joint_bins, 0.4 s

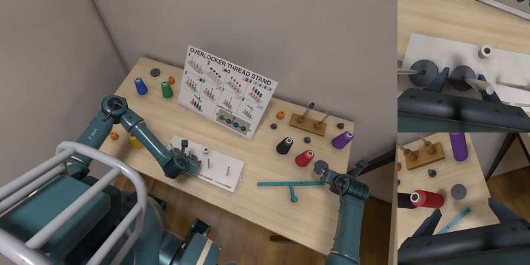R joints 69 72 -75 74 -95 54 1, 559 -534 96, 49 0 -87, 0 -100 0, 110. L joints 83 13 -112 117 -136 84 115, 388 5 28, 50 1 -86, 1 -100 0, 67. Torso joints 374. Base. Camera 140 -215 963, 37 24 -90, 47 -88 -5

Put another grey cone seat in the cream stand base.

125 134 130 132 139 128 108 165 132 129 133 133 134 132 127 156 128 128 128 128
